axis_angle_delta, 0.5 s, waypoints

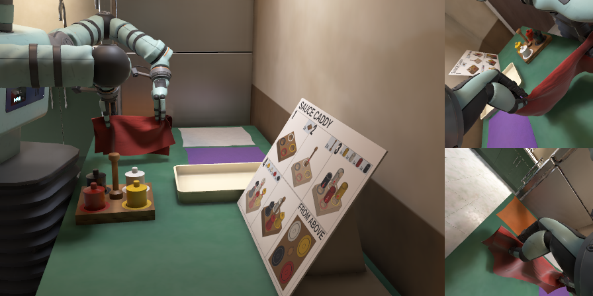R 222 240 125, -1 1 -100, -15 99 1, 0, tips 14 28 104, 17 40 105, 3 37 105. L 365 277 142, 0 -1 -100, -35 94 -2, 0, tips 12 -32 103, 19 -40 105, 4 -42 104. Base. Camera 725 -1109 483, -11 95 -29, 99 12 1

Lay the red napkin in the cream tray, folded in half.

right position: 19.1 -2.2 0.0; rotation: 0.96 0.22 -0.17 5.5; thumb: 0.1 1.4 -0.5; index: -0.1 -1.1 -0.5; middle: 0.1 -0.4 -0.3
left position: 18.9 -2.0 -0.4; rotation: 0.51 -0.64 0.58 10.8; thumb: 0.2 -1.1 -0.4; index: -0.3 1.1 -0.5; middle: 0.0 0.3 -0.1
base: 0.0 0.0 0.0
